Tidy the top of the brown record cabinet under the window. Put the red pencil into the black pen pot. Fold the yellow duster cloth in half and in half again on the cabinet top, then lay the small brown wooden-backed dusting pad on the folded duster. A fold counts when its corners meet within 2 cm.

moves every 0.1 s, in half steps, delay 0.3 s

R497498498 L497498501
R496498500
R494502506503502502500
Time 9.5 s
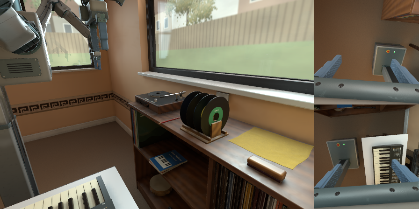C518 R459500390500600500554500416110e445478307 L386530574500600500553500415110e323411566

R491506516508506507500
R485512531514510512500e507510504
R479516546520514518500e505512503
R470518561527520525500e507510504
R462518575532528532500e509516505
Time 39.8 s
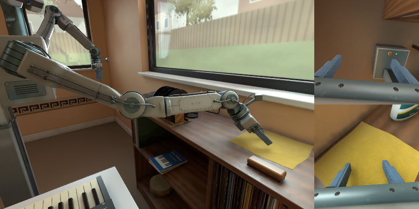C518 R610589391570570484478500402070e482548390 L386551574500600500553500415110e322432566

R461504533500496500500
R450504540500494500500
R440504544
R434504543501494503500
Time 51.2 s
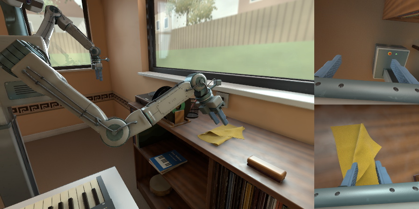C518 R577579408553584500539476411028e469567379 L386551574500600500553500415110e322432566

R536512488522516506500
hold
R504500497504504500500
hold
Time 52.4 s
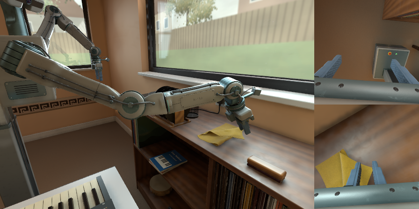C518 R596586403545588515516509402024e482547386 L386551574500600500553500415110e322432566

hold
R497506501
hold
hold
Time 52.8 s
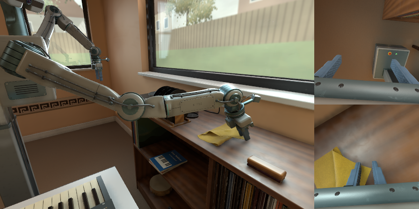C518 R596592402545588515516509402024e481548386 L386551574500600500553500415110e322432566

R497506501502500501490
R497506501502500501490
R497506501502500501490
hold
R497506501
R498506503501500503493
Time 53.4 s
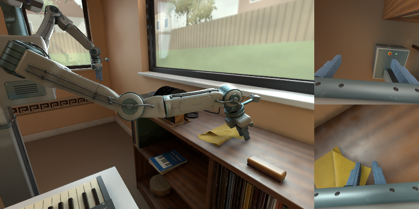C518 R596592402546588515516508402024e481549386 L386551574500600500553500415110e322432566

R498506503501500503493
R498506503502500501493
hold
hold
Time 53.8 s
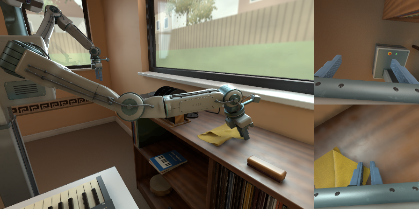C518 R596592402546588515516508402014e481549386 L386551574500600500553500415110e322432566

R497506501499500502495
R497506501
hold
hold
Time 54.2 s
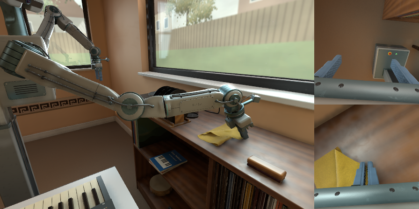C518 R596592402546588515516509402005e481548386 L386551574500600500553500415110e322432566

R498492503502500501500
R497476510503502502500
R497450521505506503500
R497426537505508503500
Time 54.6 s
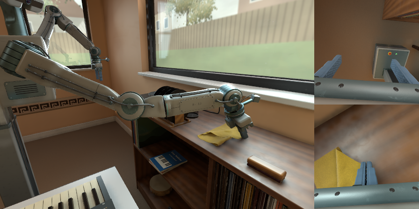C518 R596592402545588515516508402001e481548386 L386551574500600500553500415110e322432566

R495418557503510502500
R493426574502510501500
R495444587496510500500
R495466594492510498500
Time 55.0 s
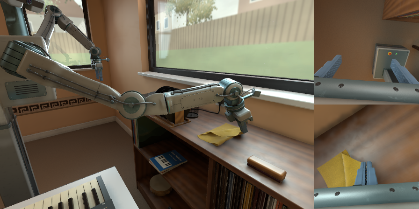C518 R596585406544588516513511401001e482547387 L387551574500600500553500415110e322432566

R496492597492510498500
R496516597497510498500
R495542587500510500500
R495558573504508500500
